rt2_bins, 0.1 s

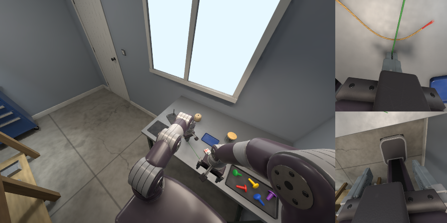R 287 4 1133, 0 0 -100, 0 -100 0, 94. L 552 245 864, -1 0 -100, 88 -47 -1, 2. Camera 8 51 1767, 57 43 -70, 61 -79 0

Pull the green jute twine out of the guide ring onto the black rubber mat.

0 128 128 128 128 128 128 0 127 126 137 128 128 128 255
